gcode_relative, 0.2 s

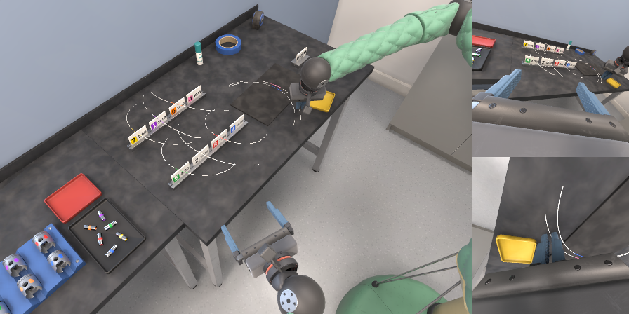R 560 -613 28, 6 -30 -95, 98 21 0, 7. L 691 -96 156, 56 -80 -21, -81 -59 8, 110. Camera 675 193 826, 9 -56 -82, -99 -14 -1

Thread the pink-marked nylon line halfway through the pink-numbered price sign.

T1 G91 G1 X-1.0 Y-0.6 Z-9.4 A0.1 B-0.4 C1.2 S8.6
T2 G91 G1 X0.0 Y0.1 Z0.0
